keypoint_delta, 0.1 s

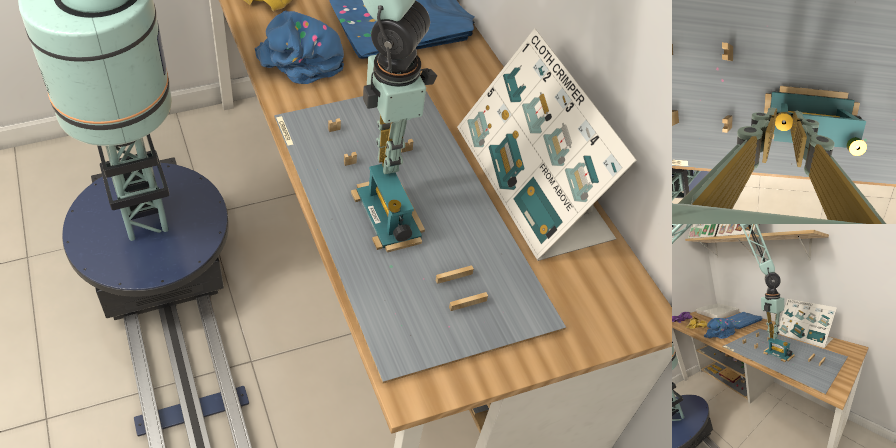R 132 1260 1199, 0 100 0, 28 0 -96, 24. Base. Camera 1385, 1 78 63, 100 -2 0

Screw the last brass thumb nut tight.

R500499500514500478486500522 B500500500
